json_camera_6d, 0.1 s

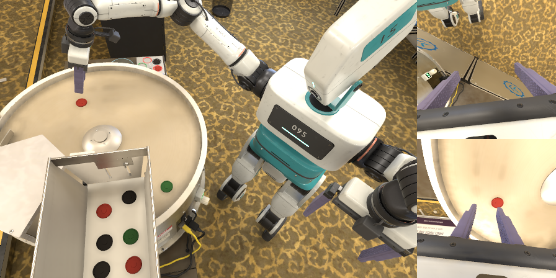R -408 -178 841, -38 53 76, 14 84 -52, 46. L 281 206 584, -9 53 84, 74 61 -30, 128. Base. Camera 975, 9 -53 -84
{"right": {"position": [-0.408, -0.178, 0.841], "rotation": [0.916, 0.090, 0.392, 0.140, 0.843, -0.520], "gripper": 0.046}, "left": {"position": [0.281, 0.206, 0.584], "rotation": [0.671, -0.592, 0.446, 0.736, 0.606, -0.302], "gripper": 0.128}, "base": [0.000, 0.000, 0.000]}

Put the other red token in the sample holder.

{"right": {"position": [-0.421, -0.146, 0.835], "rotation": [0.909, 0.055, 0.413, 0.183, 0.839, -0.513], "gripper": 0.046}, "left": {"position": [0.281, 0.206, 0.584], "rotation": [0.671, -0.593, 0.445, 0.736, 0.607, -0.301], "gripper": 0.128}, "base": [0.000, 0.000, 0.000]}
